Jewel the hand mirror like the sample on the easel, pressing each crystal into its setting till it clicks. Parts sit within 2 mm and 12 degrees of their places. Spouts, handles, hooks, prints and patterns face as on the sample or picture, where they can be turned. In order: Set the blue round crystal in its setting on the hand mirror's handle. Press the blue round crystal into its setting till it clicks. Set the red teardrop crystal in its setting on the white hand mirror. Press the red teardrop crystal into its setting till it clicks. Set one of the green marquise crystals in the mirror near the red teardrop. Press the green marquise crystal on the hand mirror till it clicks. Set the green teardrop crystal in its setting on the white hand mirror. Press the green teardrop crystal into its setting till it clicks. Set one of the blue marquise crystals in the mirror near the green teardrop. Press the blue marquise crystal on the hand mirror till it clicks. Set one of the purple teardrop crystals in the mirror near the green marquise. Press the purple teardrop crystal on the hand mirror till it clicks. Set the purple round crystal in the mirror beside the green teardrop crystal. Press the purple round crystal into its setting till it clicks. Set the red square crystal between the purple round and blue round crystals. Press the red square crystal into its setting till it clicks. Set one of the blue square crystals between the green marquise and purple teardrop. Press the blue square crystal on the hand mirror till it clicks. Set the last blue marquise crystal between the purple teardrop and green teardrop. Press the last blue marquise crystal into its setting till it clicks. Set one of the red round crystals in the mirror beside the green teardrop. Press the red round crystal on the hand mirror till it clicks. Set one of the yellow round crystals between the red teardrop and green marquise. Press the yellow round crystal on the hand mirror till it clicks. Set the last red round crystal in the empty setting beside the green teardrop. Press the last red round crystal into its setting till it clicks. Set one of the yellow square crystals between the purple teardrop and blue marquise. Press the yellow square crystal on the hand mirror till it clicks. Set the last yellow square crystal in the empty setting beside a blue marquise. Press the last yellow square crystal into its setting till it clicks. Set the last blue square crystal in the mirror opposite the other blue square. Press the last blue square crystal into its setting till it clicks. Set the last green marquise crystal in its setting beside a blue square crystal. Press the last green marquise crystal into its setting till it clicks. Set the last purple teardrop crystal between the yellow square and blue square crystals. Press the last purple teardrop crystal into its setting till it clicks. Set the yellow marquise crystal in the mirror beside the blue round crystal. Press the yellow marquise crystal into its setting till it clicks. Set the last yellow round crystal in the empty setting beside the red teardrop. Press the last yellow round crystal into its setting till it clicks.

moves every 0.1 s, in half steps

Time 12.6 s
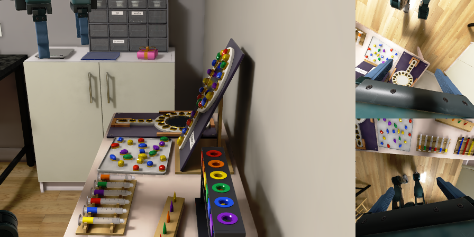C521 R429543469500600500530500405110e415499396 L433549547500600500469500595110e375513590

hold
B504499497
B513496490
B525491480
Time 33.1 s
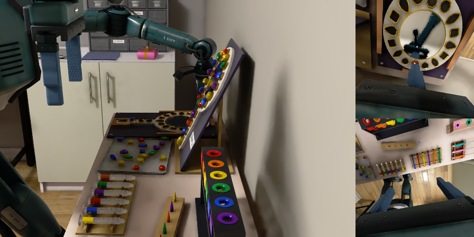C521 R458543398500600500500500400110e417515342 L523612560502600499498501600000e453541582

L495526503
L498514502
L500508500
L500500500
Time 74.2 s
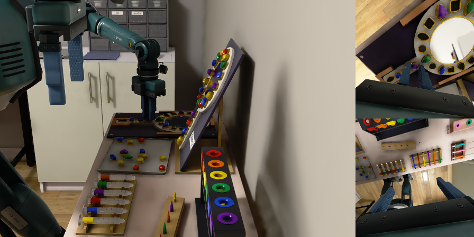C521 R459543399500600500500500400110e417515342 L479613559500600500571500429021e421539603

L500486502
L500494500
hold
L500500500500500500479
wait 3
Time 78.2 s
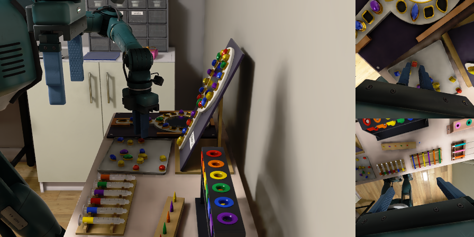C521 R459543399500600500500500400110e417515342 L476613523500600501566500425022e445542589

L500510502500502500500
L498520502
L498520500
L502512500
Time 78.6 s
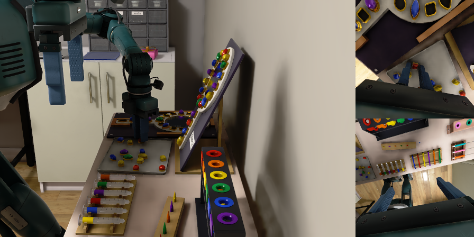C521 R459543399500600500500500400110e417515342 L475616523500600501566500425022e445543589

L502506500
L500504500498500500478
hold
L500500500500500500500
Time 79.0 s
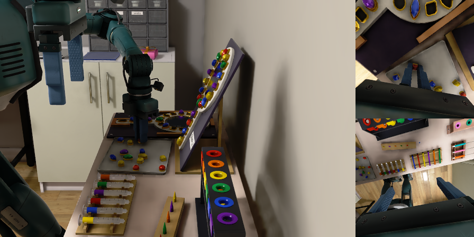C521 R459543399500600500500500400110e417515342 L475617523500600500566500425014e445544589

hold
L500498500
L500488500
L500478502500502500500
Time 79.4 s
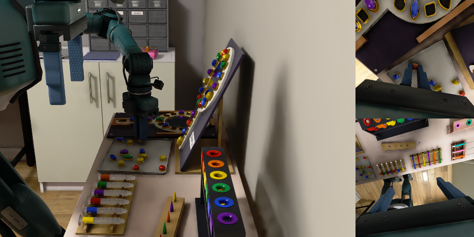C521 R459543399500600500500500400110e417515342 L476615523500600500566500424013e445543589

L499470516500512500500
L497466534500522500500
L494472558500536500500
L492482578502546500500
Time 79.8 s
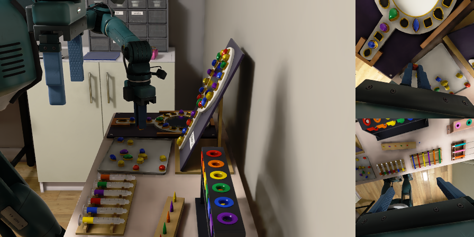C521 R459543398500600500500500400110e417515342 L475609533500600500548500412013e438540594

L491490592500552500500
L492498598500552500500
L493506593502546500500
L494510578502542500500
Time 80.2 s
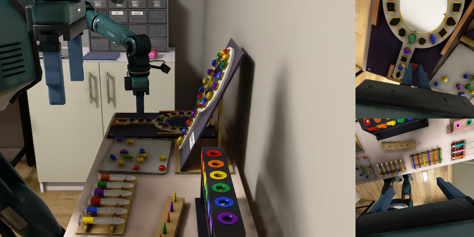C521 R459543399500600500500500400110e417515342 L473609553500600500514500401013e421538603

L495510554500532500500
L496508532500520500500
L499506516
hold
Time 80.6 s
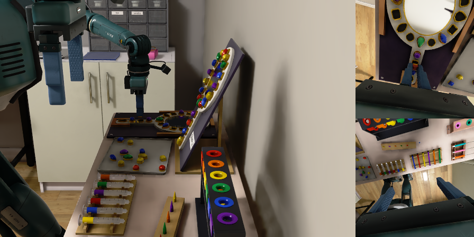C521 R459543398500600500500500400110e417515342 L472610560500600500501500400013e415538604

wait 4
L500498498
hold
L500500498
hold
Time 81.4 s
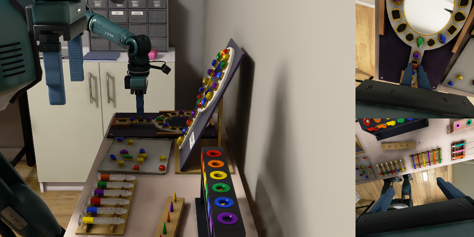C521 R459543399500600500500500400110e417515342 L472610559500600500501500400013e415538604

hold
L500508500500502500500
L500518500
L502518500
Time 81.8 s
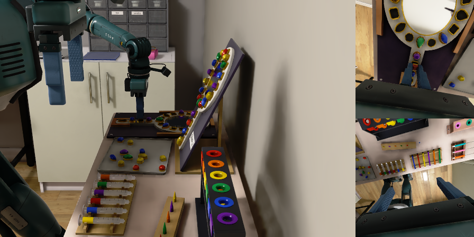C521 R459543399500600500500500400110e417515342 L472613559500600500500500400013e415538604

L502514500
hold
L500504500500500500510
L500500500500500500506
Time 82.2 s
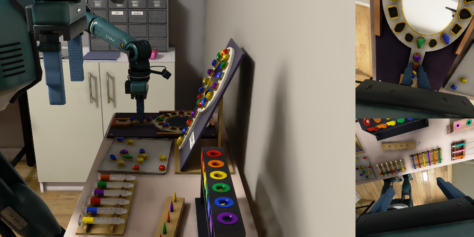C521 R459543399500600500500500400110e417515342 L472614559500600500500500400013e416539604

L500500500
hold
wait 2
L500498500
L500492500
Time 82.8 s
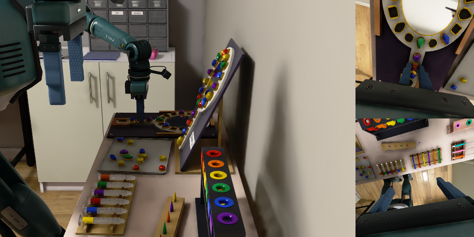C521 R459543398500600500500500400110e417515342 L472614559500600500500500400019e416539604

L500486500
L498488500
L500492500
hold
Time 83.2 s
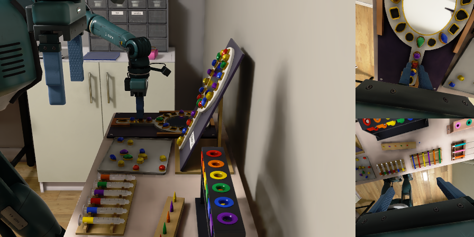C521 R459543398500600500500500400110e417515342 L472612559500600500500500400019e415538604

L500500500
L500502500500500500481
hold
L500500500
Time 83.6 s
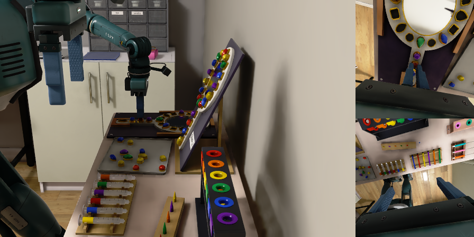C521 R459543398500600500500500400110e417515342 L472612559500600500501500400004e415538604

hold
hold
L498508502
L498518502
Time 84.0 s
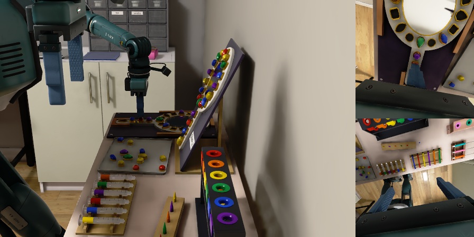C521 R459543398500600500500500400110e417515342 L472612559500600500500500400000e415538604

L496520501
L495524503
L493530503
L493532503
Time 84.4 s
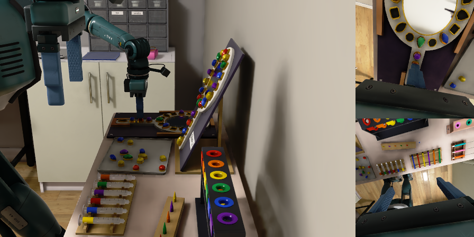C521 R459543398500600500500500400110e417515342 L472613559501600501500500400000e415538604

L493534503
hold
hold
L496522501
L498512500
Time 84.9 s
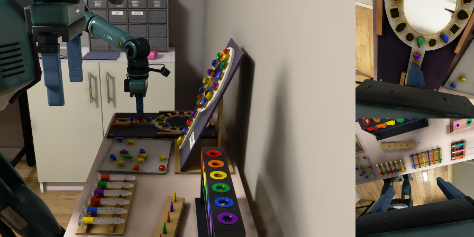C521 R459543398500600500500500400110e417515342 L472613559501600501500501400000e415538604

L500506500
L500500498
L500490498
L501480496500502500522
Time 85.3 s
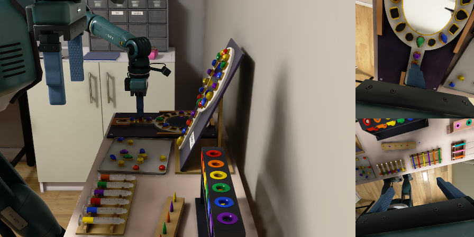C521 R459543399500600500500500400110e417515342 L472611559500600500500500400000e415539604

L495478485500506500500e506490499
L490482469500510500500e513490497
L483490445500516500500
L474498425500520500500
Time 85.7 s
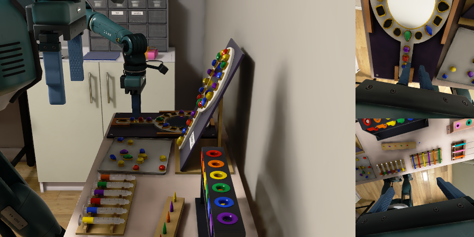C521 R459543399500600500500500400110e417515342 L469608550500600500491500400022e418537604

L467502410500522500500
L465504403500522500500
L469512412500522500500
L474520427498518500500e562508466
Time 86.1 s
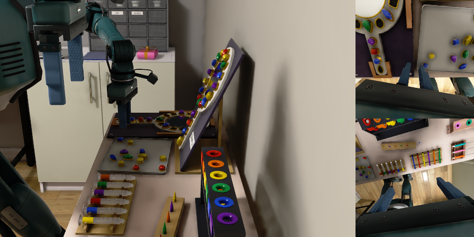C521 R459543398500600500500500400110e417515342 L463610530500600501474501403022e431540598

L482522447498512502500e546508475
L490518467500508500500
L495510485500504500500
hold
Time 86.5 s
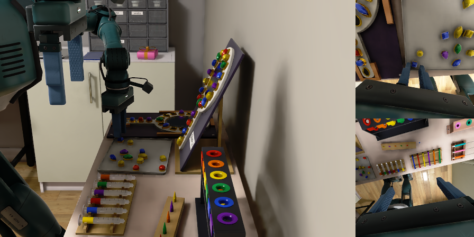C521 R459543399500600500500500400110e417515342 L460613524500600501469501405022e439541594

hold
hold
hold
L500500502
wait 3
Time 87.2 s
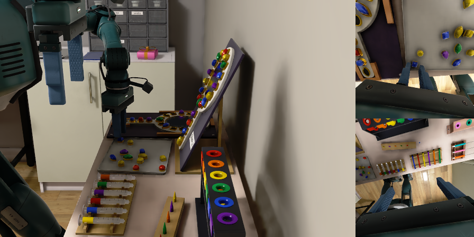C521 R459543399500600500500500400110e417515342 L460613524500600501470501405022e439541594

L502510500
L502520500
L500520500
L500512500
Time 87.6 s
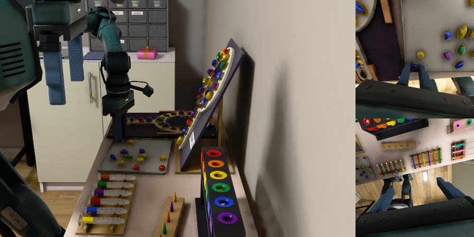C521 R459543399500600500500500400110e417515342 L461616524500600501470501405022e439543594

L500506500
L500504500
hold
hold
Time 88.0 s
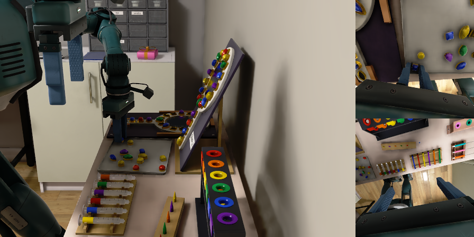C521 R459543399500600500500500400110e417515342 L461617525500600501470501405022e439543593

L500500500500500500478
hold
hold
hold
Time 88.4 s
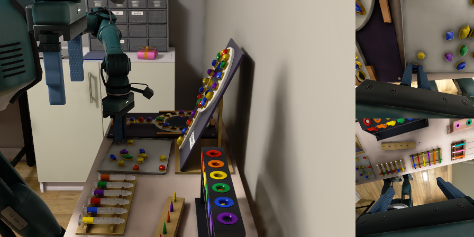C521 R459543398500600500500500400110e417515342 L461617525500600501470501405013e439543593

L500498500
L498488500
L502478502
L512470513500502500500
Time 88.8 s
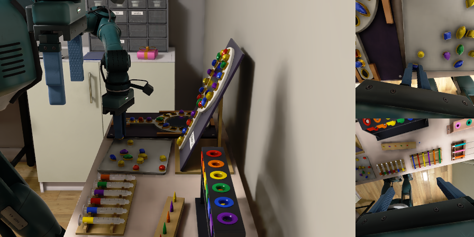C521 R459543398500600500500500400110e417515342 L461614525500600501469501405013e439542594

L523466525
L543472541500502500500
L558482557
L570490567500502500500
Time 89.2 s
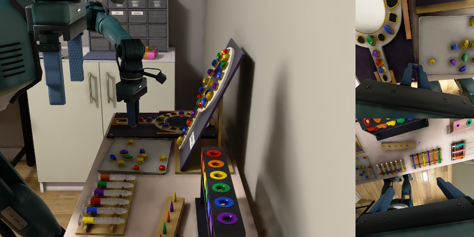C521 R459543398500600500500500400110e417515342 L471608535500600500468500405013e433539597

L573498572500504500500
L578500577e491488506
L578500577500502498500
L577500575502504498500
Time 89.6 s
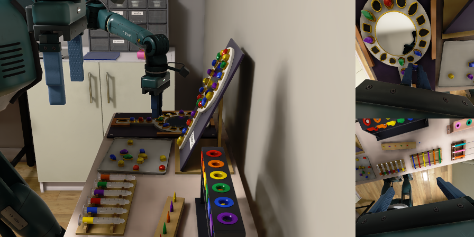C521 R459543398500600500500500400110e417515342 L488608552500600500466500406013e431537599

L577500575
L577502575500504500500
L577502575
L568506567500502498500
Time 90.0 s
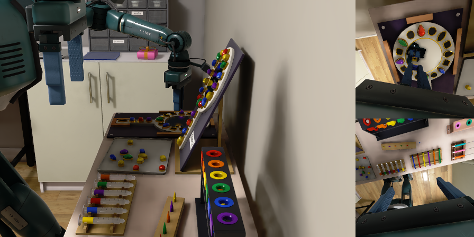C521 R459543399500600500500500400110e417515342 L504608568499600499464499407013e435538596

L556508556502502498500
L539510539
L524508521
L512506511
